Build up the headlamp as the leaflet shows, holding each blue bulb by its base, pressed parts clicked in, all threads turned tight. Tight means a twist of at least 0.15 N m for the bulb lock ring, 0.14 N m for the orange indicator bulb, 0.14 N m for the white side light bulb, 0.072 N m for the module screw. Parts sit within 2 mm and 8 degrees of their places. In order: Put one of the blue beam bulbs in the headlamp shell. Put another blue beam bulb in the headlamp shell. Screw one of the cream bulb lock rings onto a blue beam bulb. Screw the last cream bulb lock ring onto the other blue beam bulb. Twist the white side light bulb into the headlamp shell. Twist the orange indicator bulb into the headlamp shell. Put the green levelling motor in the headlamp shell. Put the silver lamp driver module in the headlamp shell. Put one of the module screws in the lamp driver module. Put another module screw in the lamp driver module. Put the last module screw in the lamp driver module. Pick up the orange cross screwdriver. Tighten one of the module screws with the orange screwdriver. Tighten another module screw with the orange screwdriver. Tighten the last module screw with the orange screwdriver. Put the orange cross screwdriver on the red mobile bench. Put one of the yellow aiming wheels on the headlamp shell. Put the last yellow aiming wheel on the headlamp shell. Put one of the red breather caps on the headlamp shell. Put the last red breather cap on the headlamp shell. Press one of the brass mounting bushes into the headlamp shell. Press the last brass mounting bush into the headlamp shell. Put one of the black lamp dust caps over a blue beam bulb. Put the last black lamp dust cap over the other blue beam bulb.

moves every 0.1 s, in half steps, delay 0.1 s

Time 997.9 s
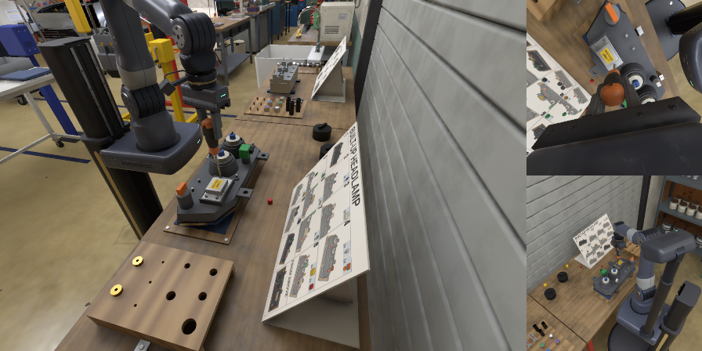C538 R469580395500600499419500558032e412486447

R497504503503534499500
R496504505502554501500
R495504507502574501500
R497504507502582501500
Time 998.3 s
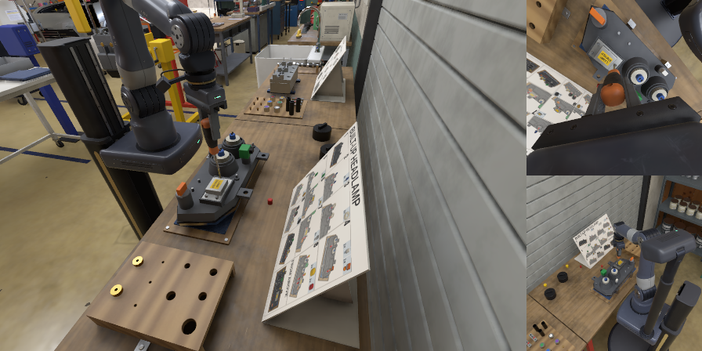C538 R468580396500600499443501582032e412486448

R497504507504588500500
R499504508504588500500
R499504508504586500500
R501504509504588500500
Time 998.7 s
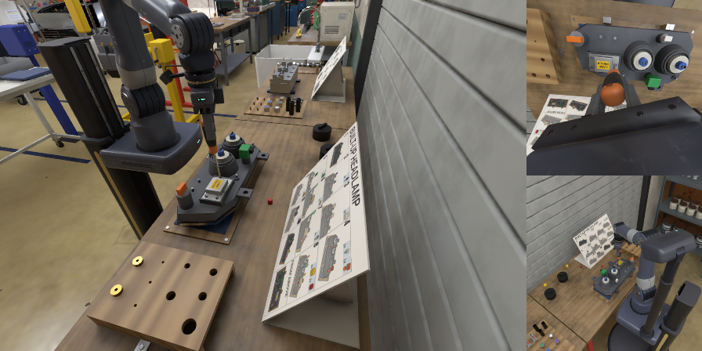C538 R468580397500600498503502600032e411485448

R502504507504580500500
R502504507505550498500
R500504504505520498500
hold
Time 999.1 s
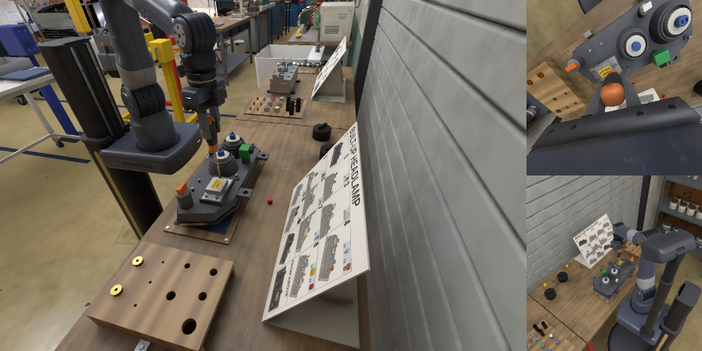C538 R468580397499600498547502588032e411485448

hold
R501492503505488498500
R501482503505468498500
R502478501503440499500
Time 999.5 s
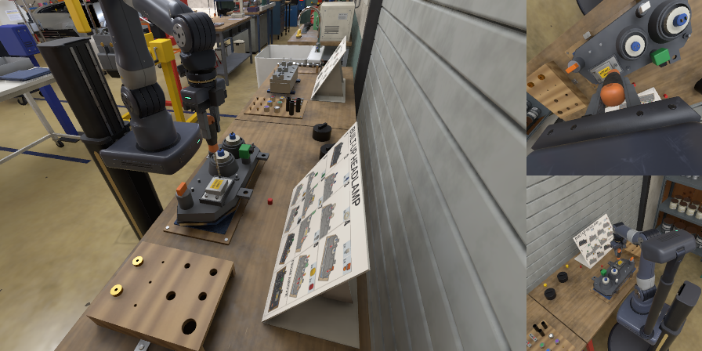C538 R468579398499600500541500591032e411485448

R499482502500416500500
R500486500500402500500
R500488500500398500500
R500494500500398500500
